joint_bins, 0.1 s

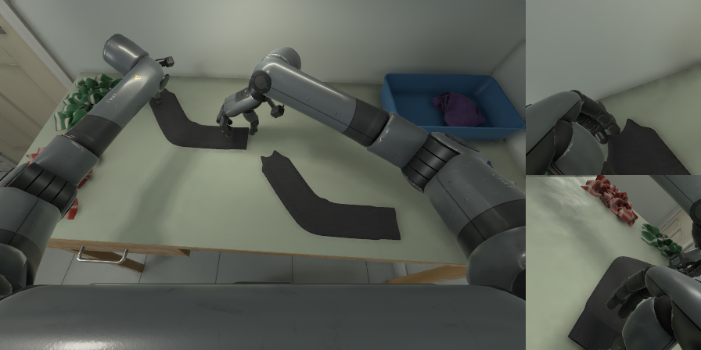R joints 52 27 -54 88 75 -64 -30, 561 64 846, 1 -1 -100, 5 100 -1, 50, tips 17 14 124, 27 80 125, 6 80 124, -16 80 121. L joints 39 39 -33 71 24 -66 52, 722 340 840, 0 0 -100, -91 -41 0, 49, tips 17 -14 123, 27 -80 125, 6 -80 124, -16 -80 121. Torso joints 632. Base. Head 0 60. Camera 117 0 1370, 50 0 -87, 0 -100 0

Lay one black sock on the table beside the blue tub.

128 127 127 127 127 129 128 134 128 128 128 128 128 128 128 128 128 128 128 128 130 126 127 124 127 127 130 131 128 128 128 128 128 128 128 128 128 128 128 128 128 128 128 128 128 128
